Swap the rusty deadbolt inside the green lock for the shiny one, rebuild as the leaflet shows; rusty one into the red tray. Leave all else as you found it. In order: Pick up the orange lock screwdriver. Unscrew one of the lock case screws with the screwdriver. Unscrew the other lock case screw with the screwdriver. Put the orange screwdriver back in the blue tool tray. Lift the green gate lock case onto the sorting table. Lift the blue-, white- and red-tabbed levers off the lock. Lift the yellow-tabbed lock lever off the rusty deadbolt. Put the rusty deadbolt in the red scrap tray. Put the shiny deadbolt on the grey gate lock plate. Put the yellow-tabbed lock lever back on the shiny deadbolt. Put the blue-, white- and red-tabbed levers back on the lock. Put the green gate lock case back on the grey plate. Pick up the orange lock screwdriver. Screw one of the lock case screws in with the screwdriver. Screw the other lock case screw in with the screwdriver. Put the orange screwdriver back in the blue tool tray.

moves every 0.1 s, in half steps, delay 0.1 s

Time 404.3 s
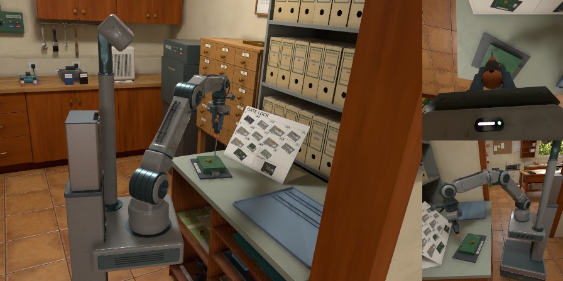C520 R517640670500600501563501422032e482581590

R498506500498622500500
R498506502498622500500e472506517
R498506502498624500500
R498506502498624500500
R500506502498622500500
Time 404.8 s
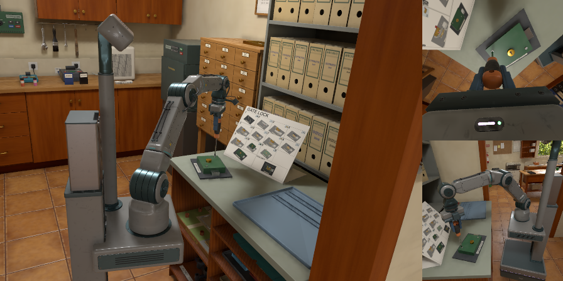C520 R517640671500600501458500409032e476581593

R500506502498622500500
R500506502498622500500
R500506502498614500500
R500506502498574500500
R500506500
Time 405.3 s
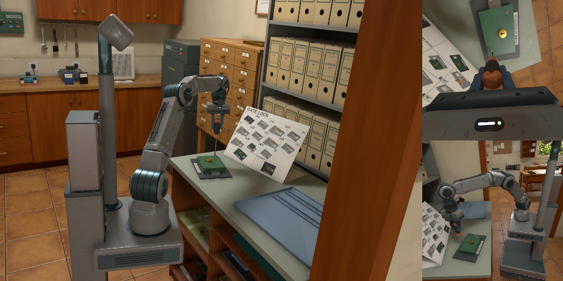C520 R517640671500600500400500495032e472583596

R500506500500506500500
hold
R500504500
R500498500
R500492500500492500500
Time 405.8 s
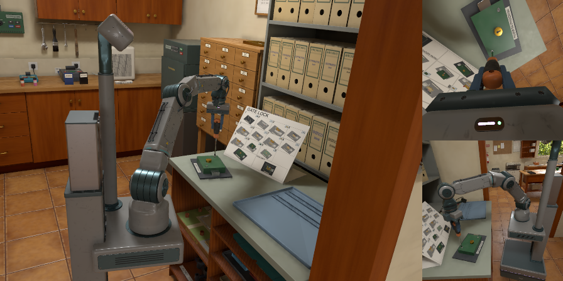C520 R517640671500600500400500508032e471584596

R498490498500452500500
R497490496500406500500
R499498496500384500500
R500500498500380500500
R499498496500380500500
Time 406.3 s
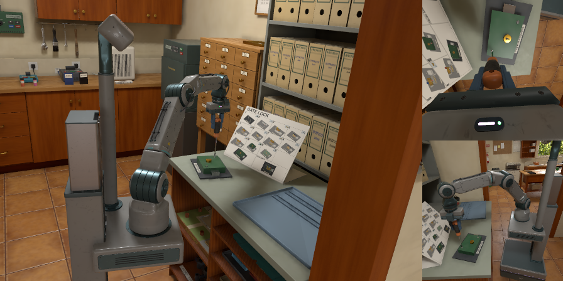C520 R517639671500600500418500443032e474583595

R499498496500380500500
R499500496500380500500
R501500496500380500500
R503498495500380500500
R504498497500378500500
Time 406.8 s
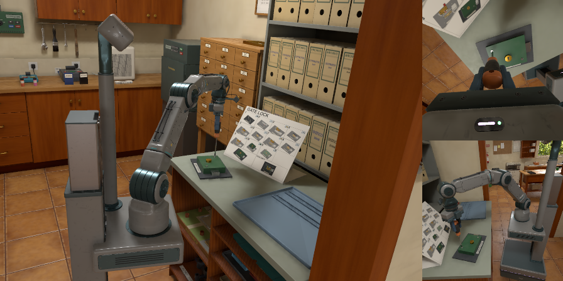C520 R517639670500600500514500401032e478581591

R502500498500378500500
R502500500500380500500
R504498499500380500500
R504498499500380500500
R504500499500380498500
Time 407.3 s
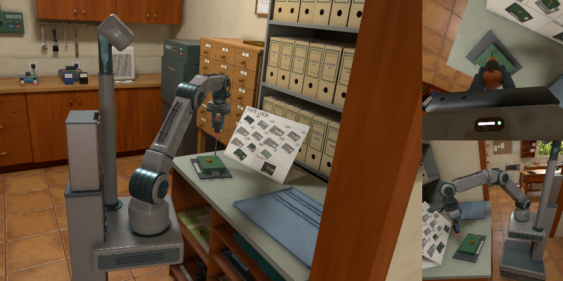C520 R518639670500600500595500469032e484581589

R502500502500380498500
R500500502500380500500
R502500502500380500500
R502500502500380500500
R501500504500380500500
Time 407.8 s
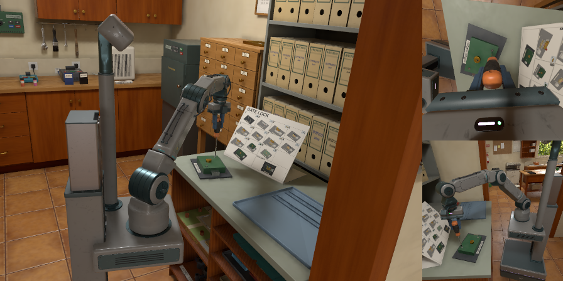C520 R518639670500600500571500571032e489582588

R499498504500380500500
R498500502500386500500
R498506500500428500500
R500512500500482500500
R502510498500544500500
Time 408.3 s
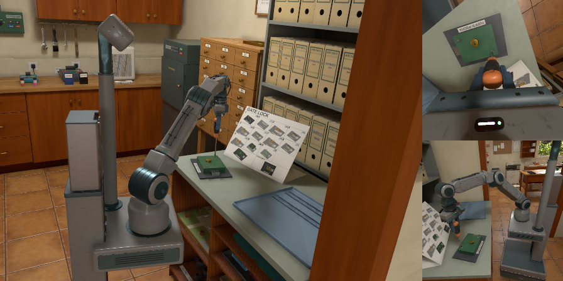C520 R518640671500600499492501600032e493584587

R502506498500594500500e480490503
R502506498500618500500
R502506498498622498500
R499506496500622498500
R499506496500622498500
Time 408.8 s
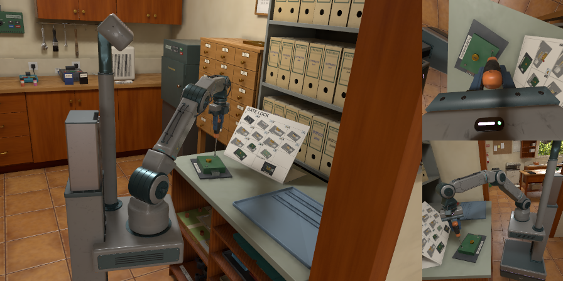C520 R518640671499600500572501570032e489583588

R499506496500622500500
R500506498498622500500
R500506498498624500500
R498506498498624500500
R498506498498622498500
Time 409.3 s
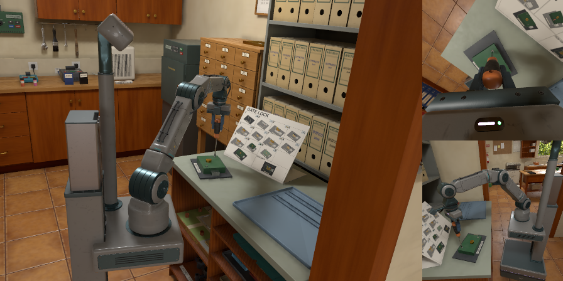C520 R517640670499600501594501467032e484581589

R498506500498622498500
R498506500498622500500
R498506500498624500500
R498506500498624500500
R498506502498622500500
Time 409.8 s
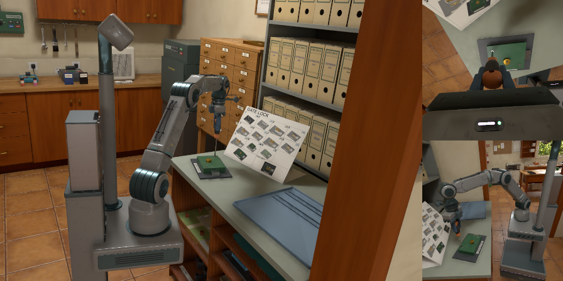C520 R517640670500600501512501401032e479580591

R500506502498622500500
R500506502498622500500
R500506502498622500500
R500506502498624500500
R500506502498624500500e477514518
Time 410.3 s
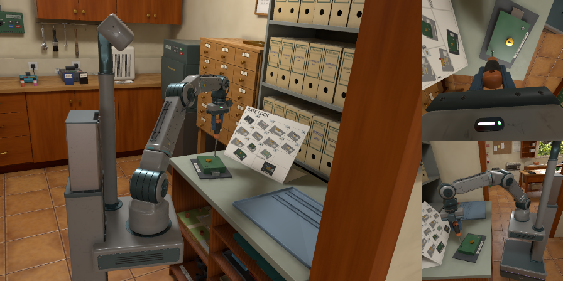C520 R517640671500600500417500445032e475582594

R502506502498614500500
R500506502498572500500
R500506500500528500500
hold
hold
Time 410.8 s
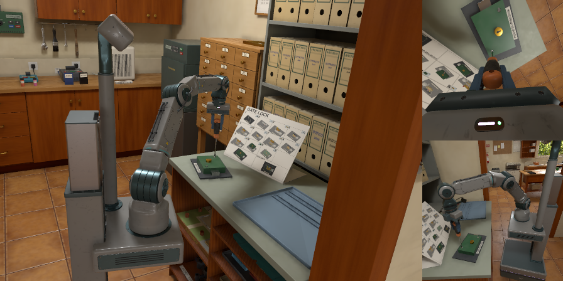C520 R517640671500600500400500507032e471584596

R500498500
R500492500498494500500
R498490498500452500500
R497492496500406500500
R497496496500384500500
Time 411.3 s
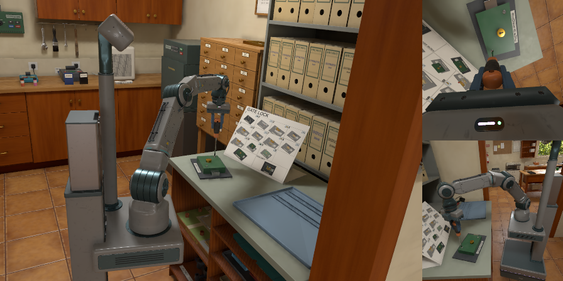C520 R517639671500600500401500483032e472584596

R500500498500380500500
R499498496500380500500
R499498496500380500500
R499500496500380500500
R501500496500380500500
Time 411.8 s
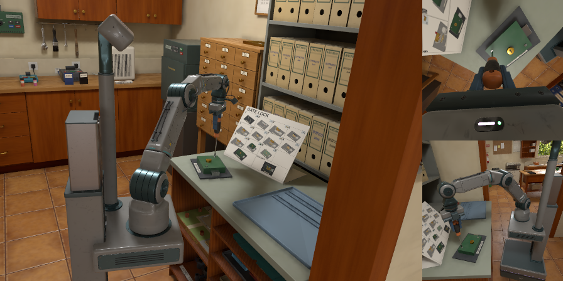C520 R517639671500600500470500404032e476582593

R501498496500380500500
R504498497500380500500
R504500499500380500500
R504500499500380500500
R502500500500380500500
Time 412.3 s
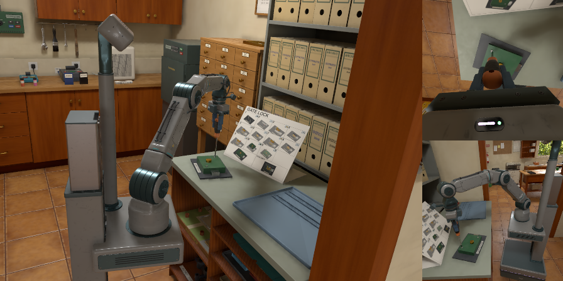C520 R517639670500600500572500431032e481581590

R502498500500380500500
R504498499500378500500
R504500501500378500500
R502500502500380500500
R500500502500380500500
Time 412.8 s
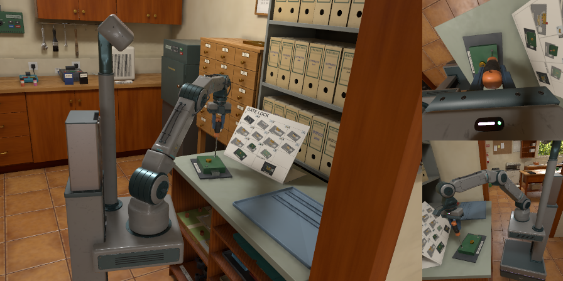C520 R518639670500600499594501534032e487582588

R500500502502380500500
R501500504502380500500
R501498504500380500500
R498500502500388500500
R498506500500428500500
